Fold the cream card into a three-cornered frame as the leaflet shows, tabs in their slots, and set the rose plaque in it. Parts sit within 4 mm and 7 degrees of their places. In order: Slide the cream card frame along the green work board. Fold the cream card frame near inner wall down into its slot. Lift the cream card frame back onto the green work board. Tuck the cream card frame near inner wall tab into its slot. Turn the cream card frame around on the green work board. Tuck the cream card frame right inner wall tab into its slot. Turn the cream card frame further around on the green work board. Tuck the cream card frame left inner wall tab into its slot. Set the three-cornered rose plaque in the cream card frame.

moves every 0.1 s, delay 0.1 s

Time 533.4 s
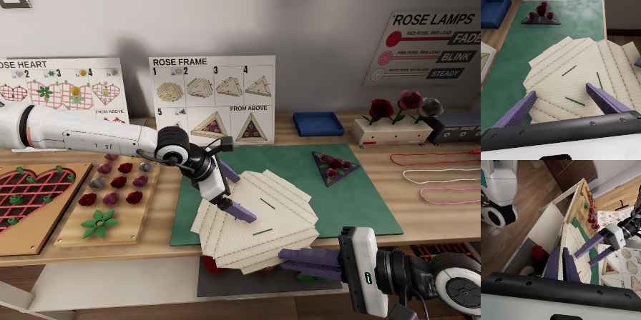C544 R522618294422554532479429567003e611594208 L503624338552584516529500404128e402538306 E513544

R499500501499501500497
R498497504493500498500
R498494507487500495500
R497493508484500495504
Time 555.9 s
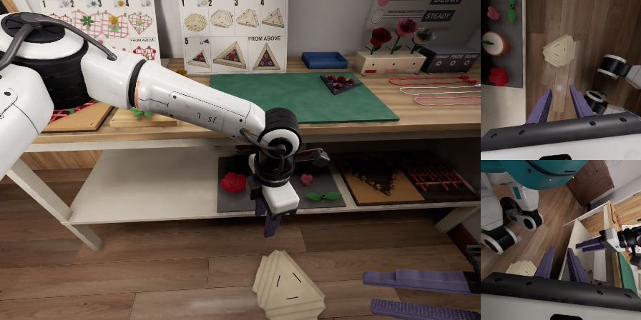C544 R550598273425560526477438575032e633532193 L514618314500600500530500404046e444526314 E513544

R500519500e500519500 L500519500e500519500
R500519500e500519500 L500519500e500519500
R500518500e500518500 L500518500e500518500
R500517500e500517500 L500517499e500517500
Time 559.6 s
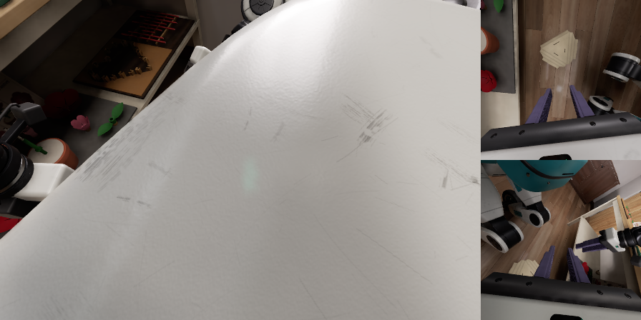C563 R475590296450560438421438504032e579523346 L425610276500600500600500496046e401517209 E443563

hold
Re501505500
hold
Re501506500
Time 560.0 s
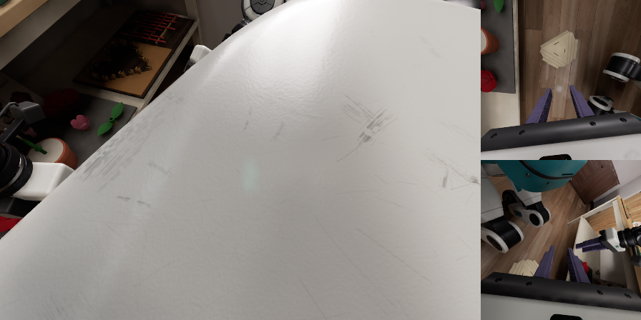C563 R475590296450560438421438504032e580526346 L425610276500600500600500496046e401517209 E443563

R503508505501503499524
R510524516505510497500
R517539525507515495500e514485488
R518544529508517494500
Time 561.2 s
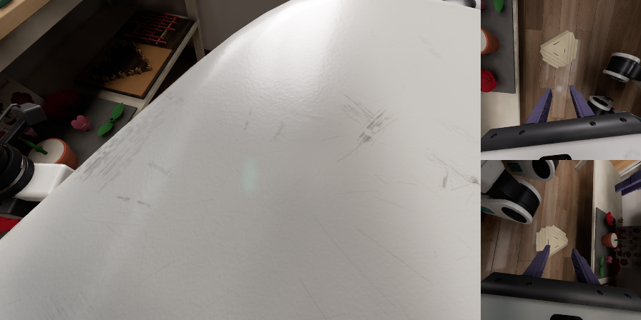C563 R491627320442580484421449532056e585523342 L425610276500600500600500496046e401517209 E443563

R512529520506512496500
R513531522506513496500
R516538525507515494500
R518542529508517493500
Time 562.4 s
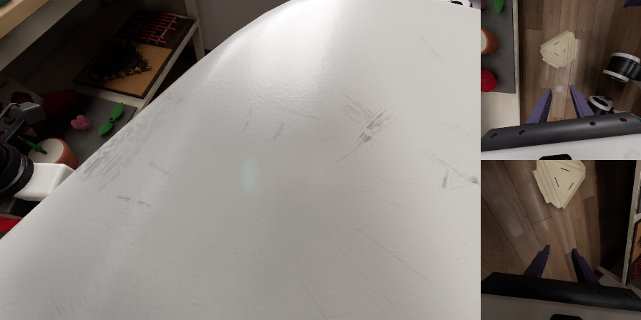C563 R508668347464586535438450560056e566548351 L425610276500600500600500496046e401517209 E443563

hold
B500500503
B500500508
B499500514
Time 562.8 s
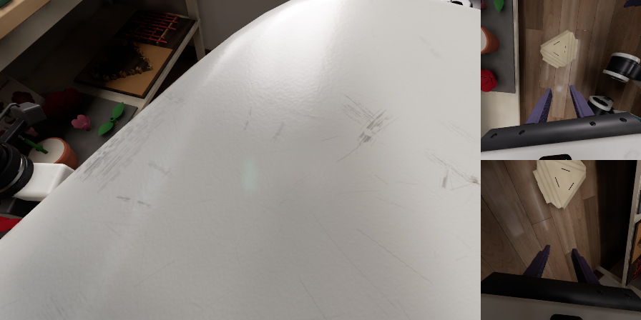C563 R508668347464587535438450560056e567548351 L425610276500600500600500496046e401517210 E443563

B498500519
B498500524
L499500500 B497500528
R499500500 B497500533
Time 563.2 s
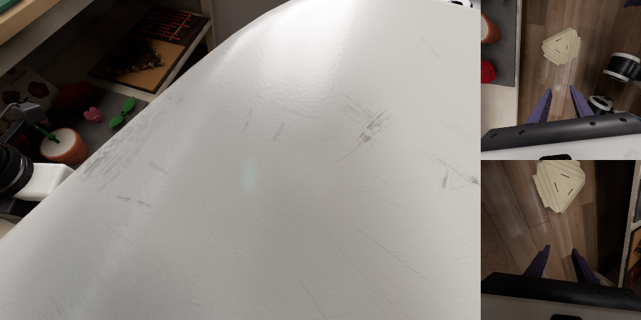C563 R508668347464587535438450560056e566548351 L424610276500600500600500496046e401517209 E443563

L500500499 B496500538
B496500543
B495500547
B495499551
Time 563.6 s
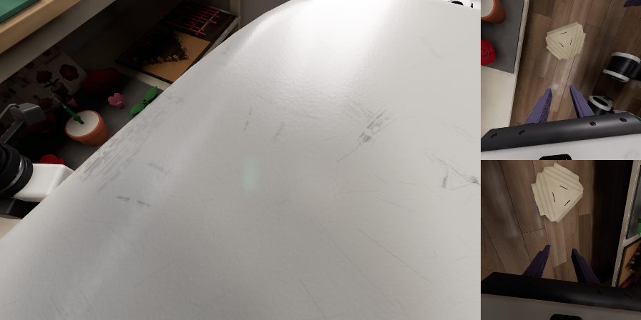C563 R508668347464587534438450560056e568548351 L424610276500600500600500496046e400517211 E443563

B495499555
B495500558
B494500562
B493500566
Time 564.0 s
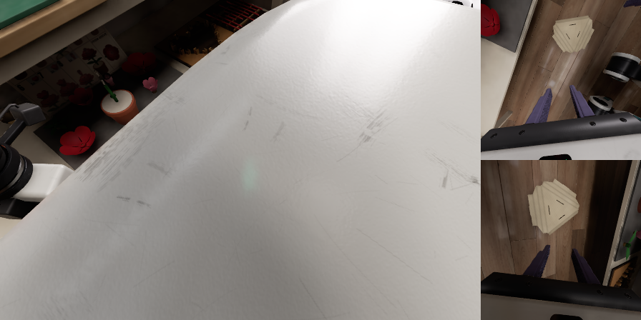C563 R508668347464587534438450560056e566548351 L424610276500600500600500496046e401517209 E443563

R499500500 B493500569
B493499571
B493499574
L500500499 B493499577
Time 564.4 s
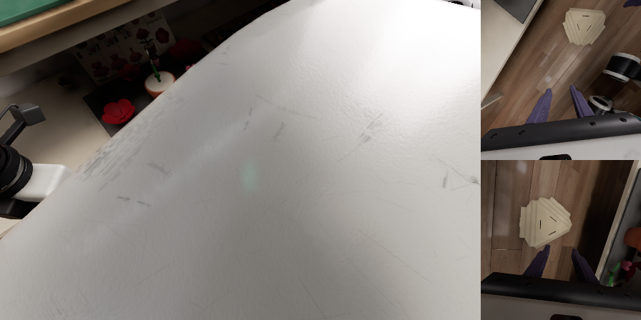C563 R507668347464587534438450560056e569548350 L424610276500600500600500496046e400517213 E443563

L499500499 B493500579
B492500580
B492500581
B492499583
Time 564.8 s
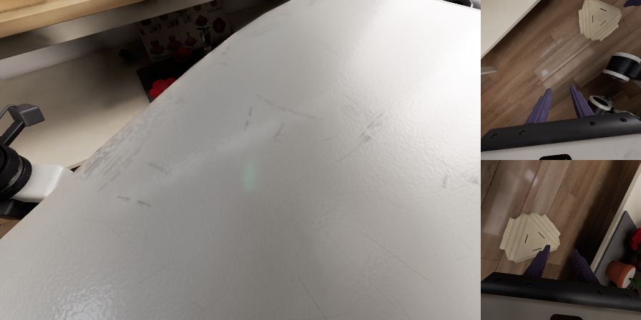C563 R508668347464587534438450560056e570548350 L424610275500600500600500496046e400517213 E443563

B492499584
B492499584
B492499584
B492500584
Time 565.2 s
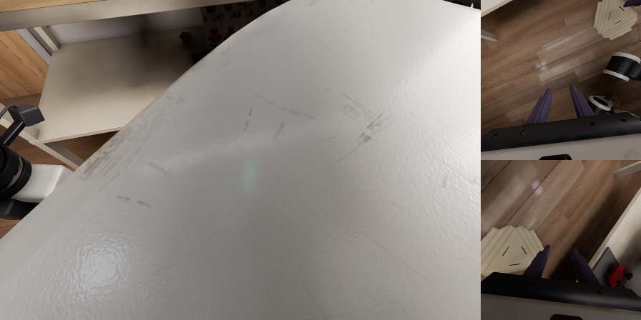C563 R508668347464587534438450560056e566548351 L424610275500600500600500496046e401517209 E443563

B492500584
B492499583
B492499582
B492500581
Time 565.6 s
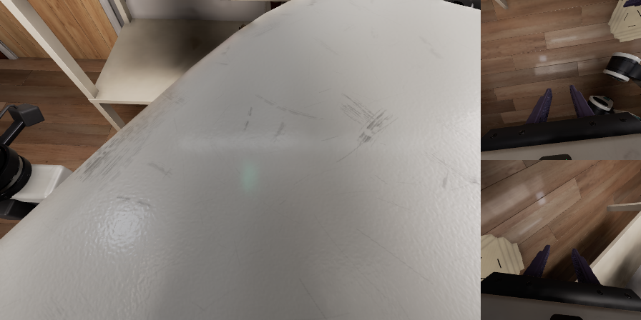C563 R507668347464587534438450560056e566548351 L424610275500600500600500496046e401517209 E443563

B492500579
B492499577
B493499575
B493500572
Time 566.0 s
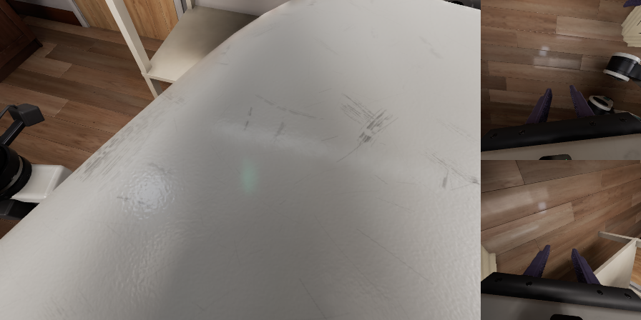C563 R508668347464587534438450560056e569548350 L424610275500600500600500496046e400517212 E443563

B493500569
B493499567
B494499564
B495500559
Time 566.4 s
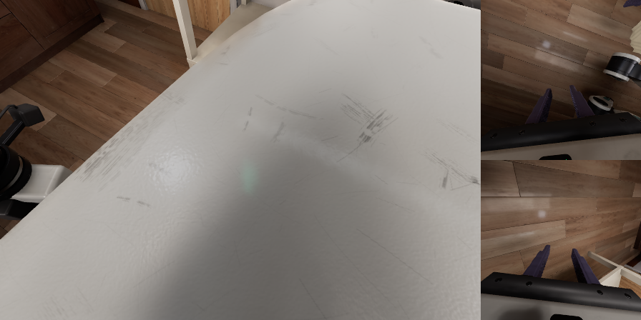C563 R507668347464587534438450560056e566548351 L424610275500600500600500496046e401517209 E443563

B495500555
B495500552
R501500500 L501500501 B495500548
B496500544
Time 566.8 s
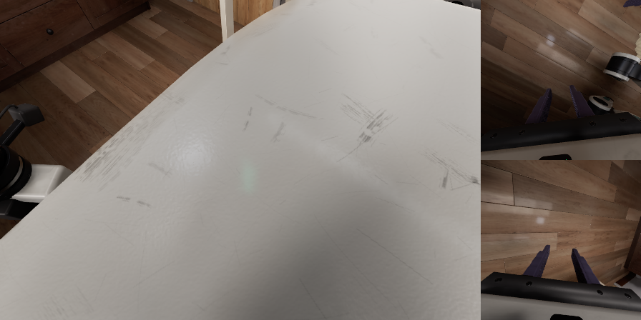C563 R508668347464587534438450560056e566548352 L424610276500600500600500496046e401517209 E443563

B496500539
B497500534
B497500529
B497500525
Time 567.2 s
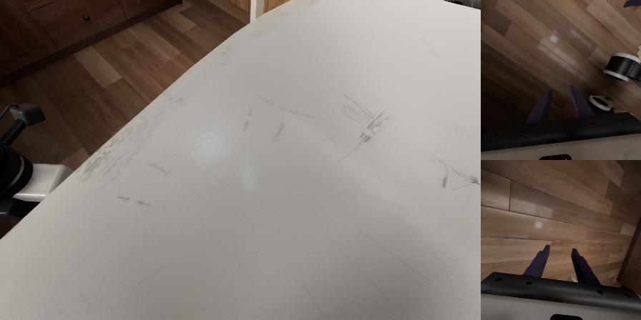C563 R508668347464587534438450560056e567548351 L424610276500600500600500496046e400517210 E443563

B498500520
B499500515
R501500500 L500500501 B499500510
hold
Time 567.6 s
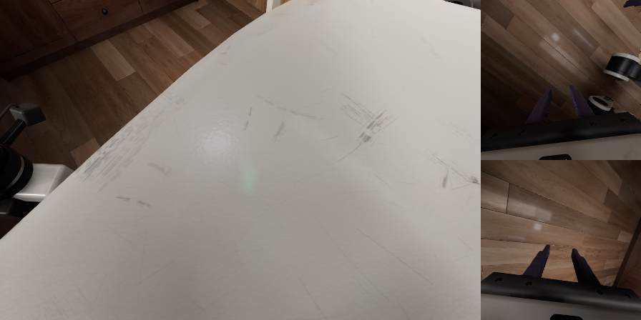C563 R508668347464587535438450560056e566548351 L424610276500600500600500496046e401517209 E443563

B497500498
B490500491
B480500483
B470500476
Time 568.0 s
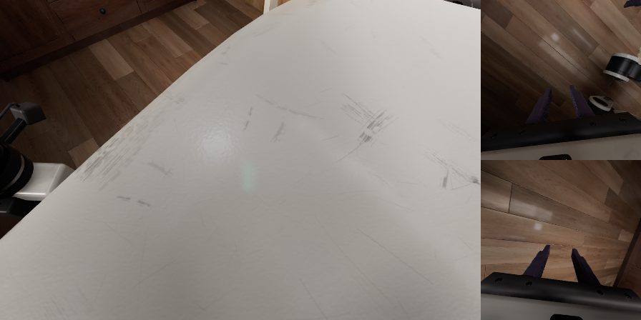C563 R508668347464587534438450560056e564548353 L425610276500600500600500496046e400517209 E443563

B461501469
R501500500 B454502462
B448502457
B442502453
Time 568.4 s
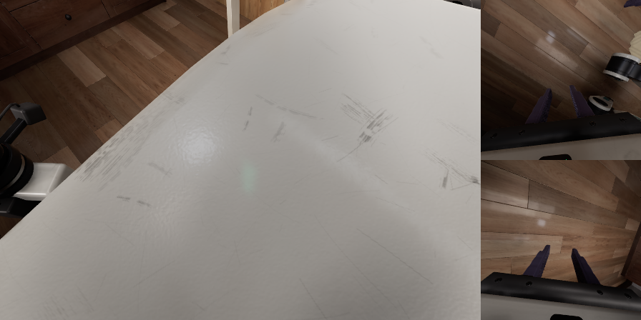C563 R508668347464587534438450560056e566548351 L425610276500600500600500496046e401517209 E443563

B438503449
L501500501 B435503446
B433503445
B433504445
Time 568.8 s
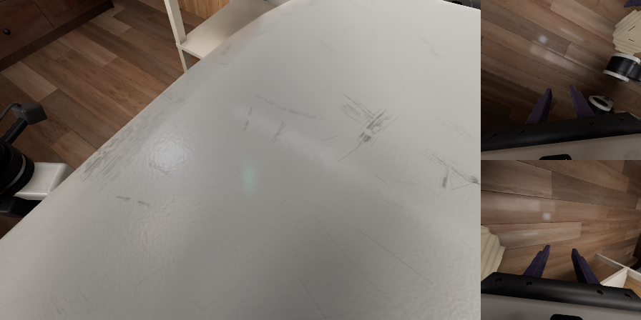C563 R508668347464587534438450560056e560548354 L425610276500600500600500496046e398517209 E443563

B435504445
B437503447
B441503451
B446502456
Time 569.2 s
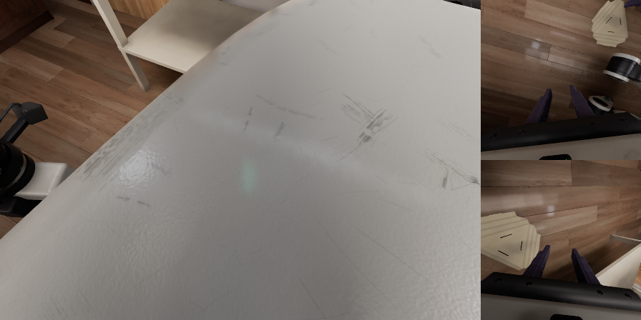C563 R508668347463586534438450560056e566548351 L425610276500600500600500496046e401517210 E443563

L499500499 B452502461
B460501466
B468501473
B477500481
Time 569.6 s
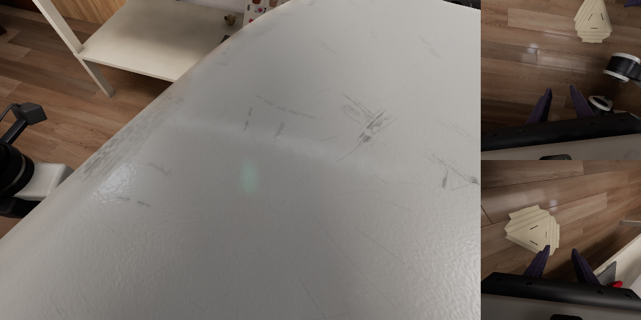C563 R508668347463586535438450560056e564548352 L424610276500600500600500496046e400517209 E443563

B486500488
R499500500
hold
hold
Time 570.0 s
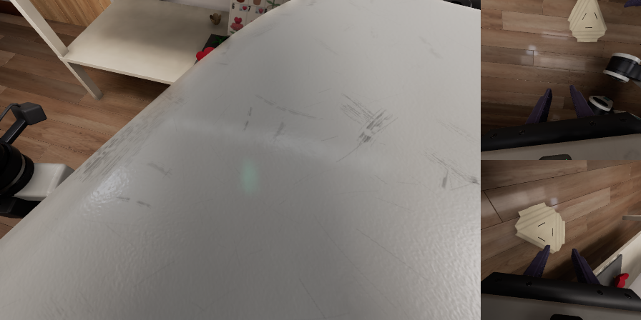C563 R508668347464587535438450560056e566548351 L425610276500600500600500496046e401517209 E443563

hold
hold
R500501500 L500501500
R500506500e500506500 L500506500e500506500
R500514500e500514500 L500514500e500514500
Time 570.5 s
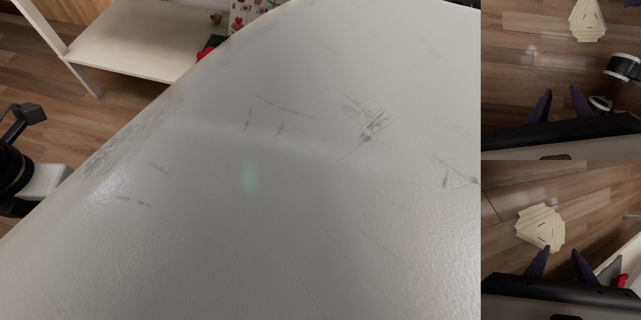C563 R508668347464587535438450560056e566548351 L424610276500600500600500496046e401517210 E443563

R500519500e501519500 L500519500e500519500
R500517500e501517500 L500517500e500517500
R500511500e501511500 L500510500e500511500
hold
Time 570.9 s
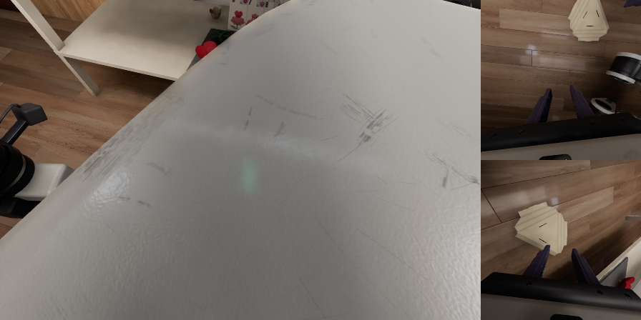C563 R508668347464587534438450560056e566548351 L425610276500600500600500496046e401517209 E443563

hold
hold
L500501500
hold
R504507496501499500497
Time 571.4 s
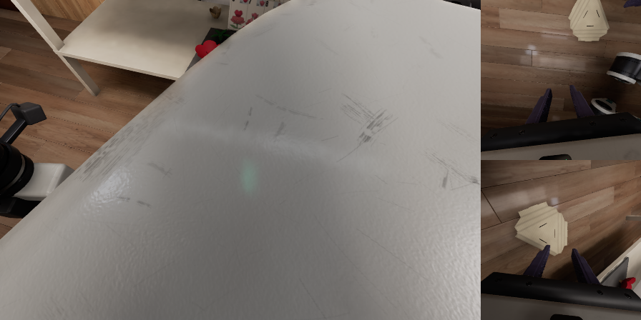C563 R508668347464587535438450560056e566548351 L425610276500600500600500496046e401517209 E443563

R511522489504496500500
R515533484506493500500
R517537481506492499500
R517537481506493499500
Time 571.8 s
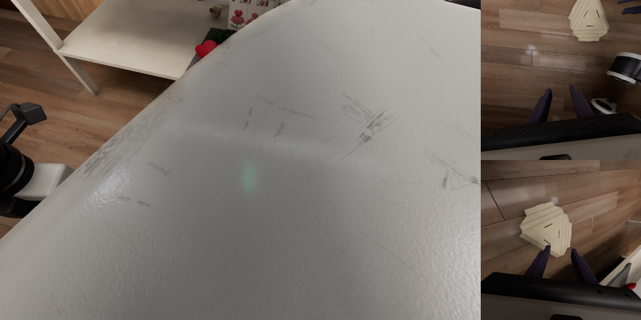C563 R514680341461584537432446550053e561560350 L425610276500600500600500496046e401517209 E443563

R517536482506493500500
R517536482506492499500
R517536481506492499500
R516536482505493499500
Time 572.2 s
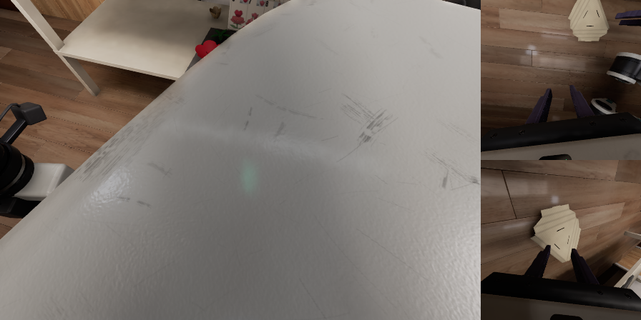C563 R521697333456580540427442536053e556577342 L425610276500600500600500496046e401517209 E443563

R515535485504494499500
R511533489504496499500
R506531494503498499500
R501529498501499499500
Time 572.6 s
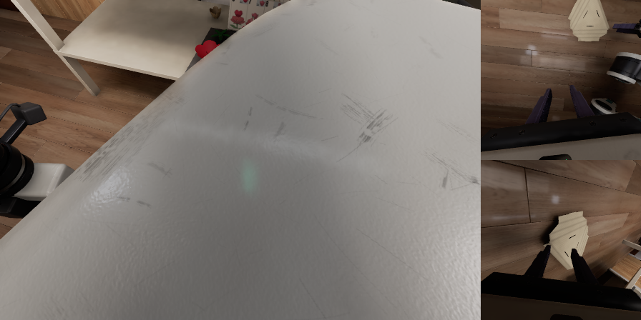C563 R526712328454578542425440528053e553590330 L425610276500600500600500496046e401517209 E443563

R499528501
R498522502
R499511501
hold
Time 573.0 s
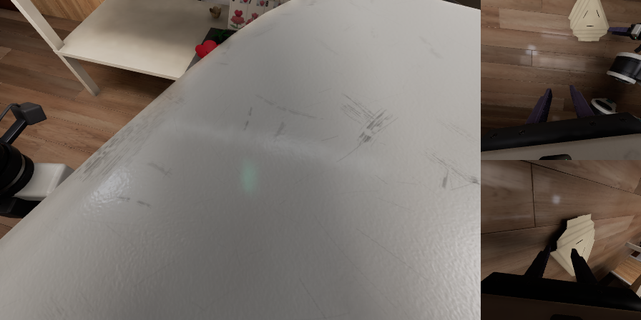C563 R525721328454578542424441527053e551596322 L425610276500600500600500496046e401517209 E443563

hold
hold
hold
R496507506
R493515510500500501500
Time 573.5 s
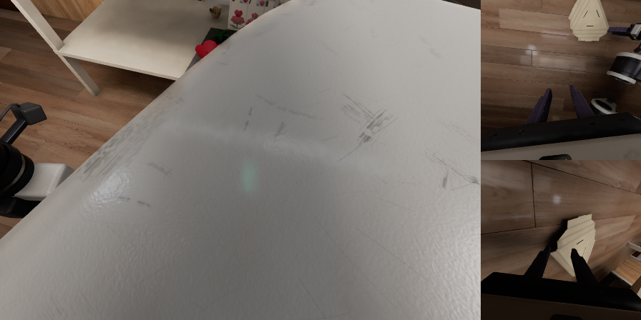C563 R525721328454578542424441528053e550597322 L425610276500600500600500496046e401517209 E443563

R493515508
R494511506499500500500
R494509505
R494509505
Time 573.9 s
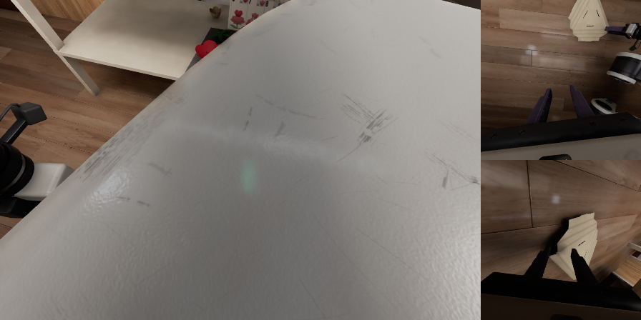C563 R522727332453578541425440528053e548601316 L425610276500600500600500496046e401517209 E443563

R495509504
R495509505
R495509505
R495509504500500500496
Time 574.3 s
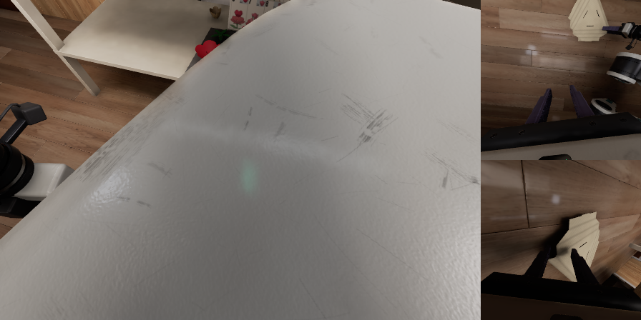C563 R519732334453578541425440528053e545604309 L425610276500600500600500496046e401517209 E443563

R496505503
R497501502
R498500502
R497499502500500500496
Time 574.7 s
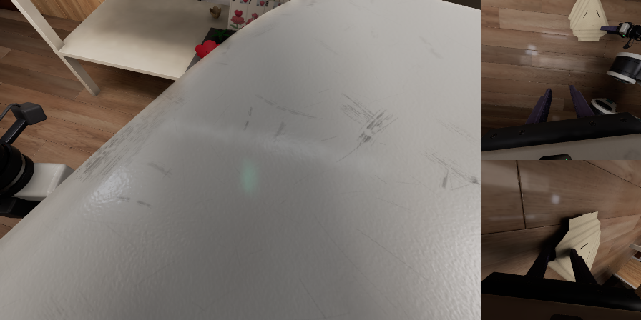C563 R518733335453578541425440528049e544605306 L425610276500600500600500496046e401517209 E443563

R496496502499499502500
R497492503498499504496
R498488504497499505500
R497486505497499507496
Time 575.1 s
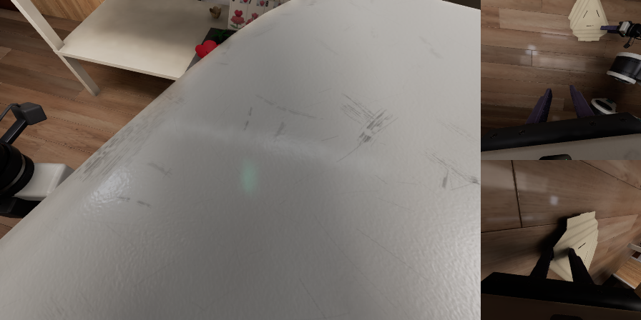C563 R516730337449577538427437529041e545603312 L425610276500600500600500496046e401517209 E443563

R497484506497498509500
R496484506496498510496
R496483508495499510500
R495482508495500509496
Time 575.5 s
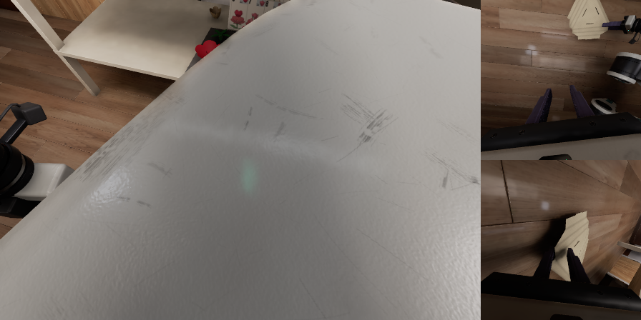C563 R515724339439572534435430531033e548600317 L425610276500600500600500496046e401517209 E443563

R495482509496500509500
R495482510496500510496
R496481510496501511500
R496480510498502512496
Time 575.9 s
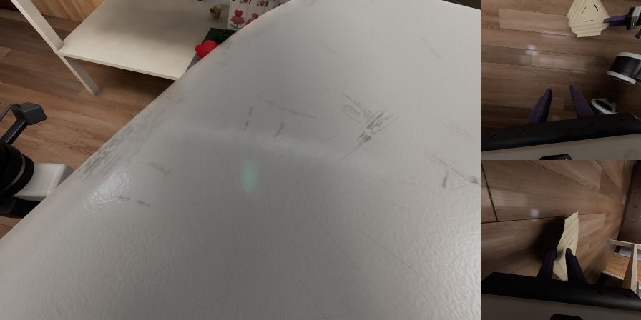C563 R513714344428563529448423537025e550598321 L425610276500600500600500496046e401517209 E443563

R496479510499502512500
R496480509499502511496
R498488506
R499496502500501502496
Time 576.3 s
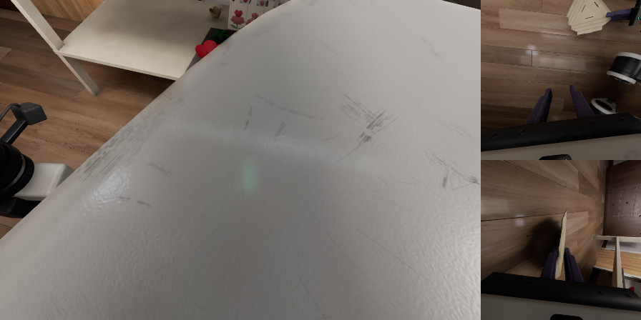C563 R512707348421553530460417539017e551598320 L425610276500600500600500496046e401517209 E443563

R499499501500500501500
R500500500500500500497
R500500500500500500500
R500500500500500500497
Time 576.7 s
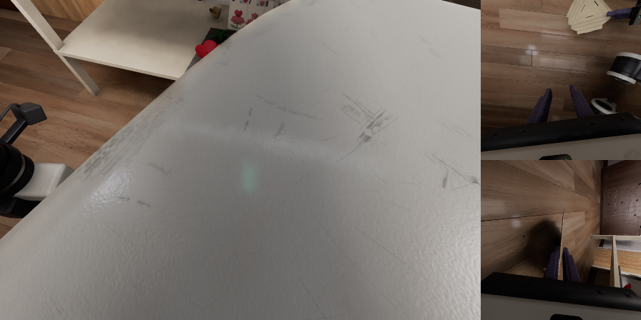C563 R511706348420552531461417539010e551598320 L425610276500600500600500496046e401517209 E443563

hold
R500500500500500500497
R499500501
R499501501
